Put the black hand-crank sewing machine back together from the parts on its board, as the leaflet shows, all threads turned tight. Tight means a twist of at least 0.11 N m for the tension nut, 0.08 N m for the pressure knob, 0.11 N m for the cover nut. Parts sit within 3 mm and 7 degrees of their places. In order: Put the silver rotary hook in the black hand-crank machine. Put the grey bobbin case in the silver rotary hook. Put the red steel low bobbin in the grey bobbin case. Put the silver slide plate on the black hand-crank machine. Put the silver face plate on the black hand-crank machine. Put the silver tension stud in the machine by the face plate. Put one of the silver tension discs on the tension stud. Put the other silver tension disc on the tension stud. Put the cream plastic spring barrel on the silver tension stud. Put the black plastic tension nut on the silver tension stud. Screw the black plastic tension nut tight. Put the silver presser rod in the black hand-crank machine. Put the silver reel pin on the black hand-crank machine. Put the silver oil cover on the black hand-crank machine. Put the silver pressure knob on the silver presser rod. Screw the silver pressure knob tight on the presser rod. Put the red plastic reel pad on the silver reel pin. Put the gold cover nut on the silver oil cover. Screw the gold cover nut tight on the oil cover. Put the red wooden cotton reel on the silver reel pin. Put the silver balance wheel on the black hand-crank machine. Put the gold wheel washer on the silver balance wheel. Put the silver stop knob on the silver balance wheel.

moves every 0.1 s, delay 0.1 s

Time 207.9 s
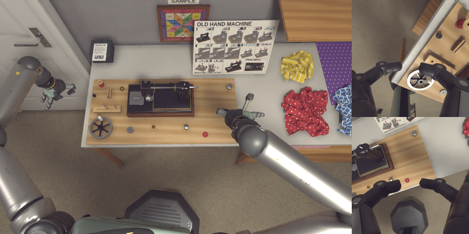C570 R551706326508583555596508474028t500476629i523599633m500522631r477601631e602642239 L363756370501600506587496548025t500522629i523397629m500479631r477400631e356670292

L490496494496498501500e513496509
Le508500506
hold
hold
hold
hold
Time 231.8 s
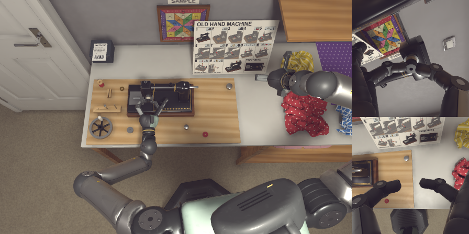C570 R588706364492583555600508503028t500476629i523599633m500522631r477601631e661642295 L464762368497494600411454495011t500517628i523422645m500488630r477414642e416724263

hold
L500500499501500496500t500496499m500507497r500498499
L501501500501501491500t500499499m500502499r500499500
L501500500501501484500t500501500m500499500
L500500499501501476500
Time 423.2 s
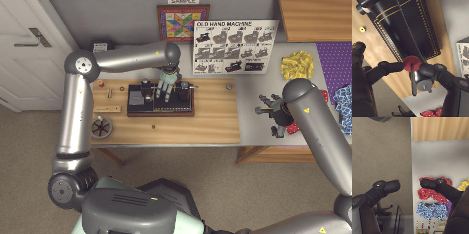C570 R585706316500600499495501600031t500475629i523602629m500523631r477603629e589624241 L491743378500600505549496587023t500523629i523421645m500482630r477422645e429648340

Lt500502500m500498500
Li500498499m500497500r500498499
Lt500503500i500488493m500495500r500488493
Lt500501500i500484490r500483491
Li500484489r500484490
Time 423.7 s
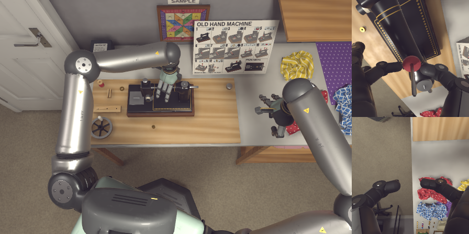C570 R585706316500600499495501600031t500475629i523602629m500523631r477603629e589624241 L491743378500600505549496587028t500525629i523418643m500479630r477420644e430648340

Li500488491r500487490
L499495499i500492494r500494495
L499486499i500495496r500491492
L499479499i500497497r500492493
L499477499
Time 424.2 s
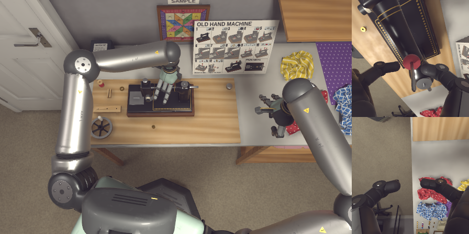C570 R585706316500600499495501600031t500475629i523602629m500523631r477603629e589624241 L491741378500600505549496587032t500526629i523399631m500476630r477403634e429647340

L500477499
L500477499
L499478499
L499480499i500500501
L499485499
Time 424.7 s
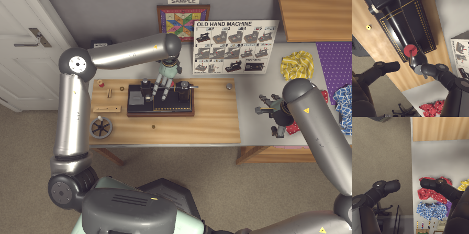C570 R585706316500600499495501600031t500475629i523602629m500523631r477603629e589624241 L492729378500600505549496587032t500526629i523398629m500476630r477399630e429641337

Li500500501
hold
hold
L499501488500504500500t500497500i500499499m500503500r500499499
L498505476500508500500t500498499i500499499m500503499
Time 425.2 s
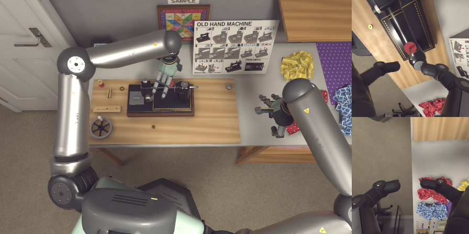C570 R585706316500600499495501600031t500475629i523602629m500523631r477603629e589624242 L492725378500600505549496587032t500526629i523399631m500476630r477399630e429640336

L493517467500511500500t500499500i500498498m500501500
L489529464499514501500m500501500
L483540466499514501500t500498499i500499499m500504499r500499499e484513506
L480544471499512500500t500498500i500498498m500501500r500498498e483516507
L478547474498510500500t500498499i500498498m500503499e483521509
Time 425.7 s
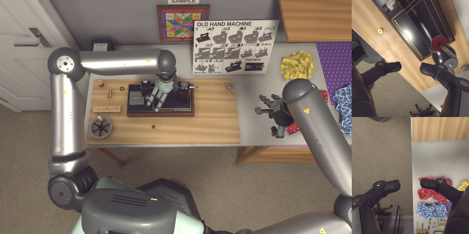C570 R585706316500600499495501600031t500475629i523602629m500523631r477603629e589624242 L486740361499600504568497573026t500524629i523400631m500480630r477400631e419644339

L477548475498509500500t500499501i500497497m500499501r500497497e485523509
L476549476499508500500i500496497r500496497
L477547476499506499500
L477547476499505499500i500498498r500498498e486532507
L478547478500505500500e482544508
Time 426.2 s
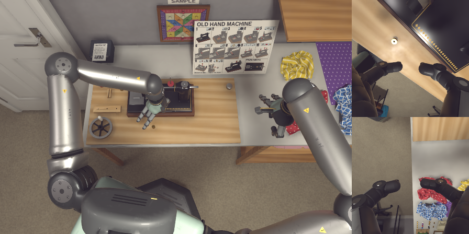C570 R585706316500600499495501600031t500475629i523602629m500523631r477603629e589624242 L475764350500600502577499563025t500522629i523398630m500480631r477398630e412655342

L483541483500505500500e486544506
L487535488
L494527494500502500500
L498519497
L500510499
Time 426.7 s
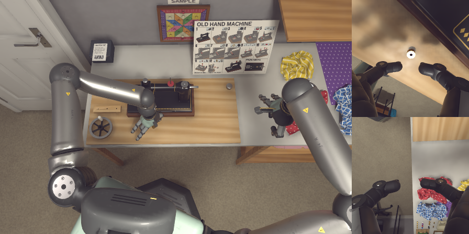C570 R585706316500600499495501600031t500475629i523602629m500523631r477603629e589624242 L467785343499600502582500558025t500522629i523398629m500480631r477398629e407673345

hold
hold
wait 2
L500499499
L501499499
hold
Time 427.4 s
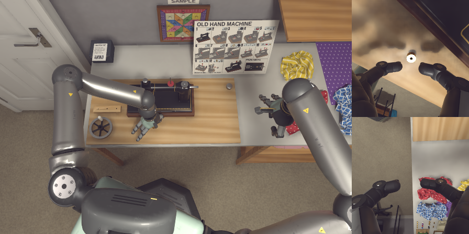C570 R585706316500600499495501600031t500475629i523602629m500523631r477603629e589624242 L467788343499600502582500557025t500522629i523398629m500480631r477398629e407674345

hold
hold
L499500499
L499502499
L499504499
L499505499
